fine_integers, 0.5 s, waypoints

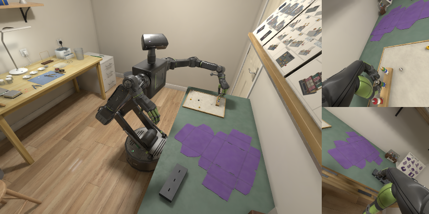R 255 -440 251, 0 0 -100, 100 0 0, 96, tips 15 -12 123, 21 106 124, 4 106 125, -13 107 122, -28 104 102. L 572 324 96, 0 0 -100, -73 69 0, 16, tips 15 -31 124, 24 -63 125, 7 -63 125, -10 -42 58, -22 -41 52. Base. Camera 588 -1036 835, -32 73 -60, 89 45 6
25536,-44044,25089,-22202,-22193,-5,9600,1494,-1204,12306,2112,10566,12424,395,10633,12532,-1255,10669,12162,-2815,10436,10223,57157,32450,9649,-12436,28836,-12,1639,1481,-3116,12431,2416,-6258,12523,680,-6251,12524,-972,-4192,5810,-2179,-4136,5237,0,0,0

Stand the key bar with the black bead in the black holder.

25579,-44048,25075,-22192,-22186,2,9600,1492,-1200,12307,2112,10562,12425,393,10631,12533,-1256,10665,12164,-2816,10434,10224,57192,32538,9132,-12427,28852,62,1553,1476,-3276,12431,2417,-6076,12524,631,-6095,12526,-964,-4037,6582,-2091,-3855,5894,-22,5,3
